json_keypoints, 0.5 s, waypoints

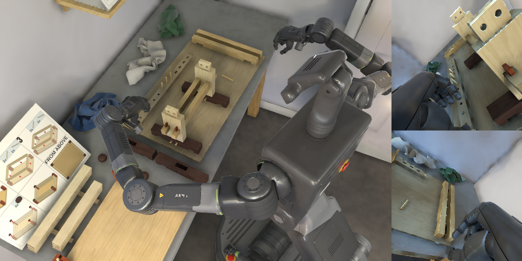R 390 -431 191, 21 0 -98, 98 0 21, 5, tips 15 32 125, 16 61 125, 7 43 74, -10 40 66, -21 40 59. L 597 165 138, 13 -23 -96, -23 94 -25, 44, tips 15 -17 125, 21 -76 126, 4 -76 125, -12 -77 121, -27 -79 109. Base. Camera -130 575 1223, 40 -38 -83, -72 -69 -3
{"right": {"points": [365.7, -431.2, 308.9, 378.1, -431.5, 188.8, 402.7, -431.4, 194.0], "thumb": [15.2, 32.2, 124.5], "index": [15.7, 61.3, 125.1], "middle": [6.7, 43.4, 74.1], "ring": [-10.1, 40.1, 65.8], "little": [-21.3, 39.5, 59.1]}, "left": {"points": [580.7, 192.6, 253.4, 589.3, 195.4, 129.6, 603.9, 135.3, 145.7], "thumb": [14.7, -17.2, 124.5], "index": [21.4, -76.0, 125.6], "middle": [3.8, -76.2, 125.4], "ring": [-12.2, -77.0, 121.5], "little": [-27.1, -78.9, 109.4]}, "base": [0.0, 0.0, 0.000]}

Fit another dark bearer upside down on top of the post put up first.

{"right": {"points": [365.7, -431.0, 308.7, 378.2, -431.2, 188.7, 402.5, -431.2, 193.8], "thumb": [15.5, 32.4, 124.4], "index": [15.6, 61.3, 125.1], "middle": [6.6, 43.5, 73.9], "ring": [-10.2, 40.2, 65.2], "little": [-21.0, 39.6, 59.3]}, "left": {"points": [596.7, 247.2, 186.2, 588.5, 278.1, 66.2, 606.1, 216.5, 66.2], "thumb": [14.8, -17.8, 124.5], "index": [21.4, -75.8, 125.6], "middle": [3.9, -76.0, 125.3], "ring": [-12.2, -76.5, 121.4], "little": [-27.1, -78.4, 109.4]}, "base": [0.1, 0.0, 0.000]}
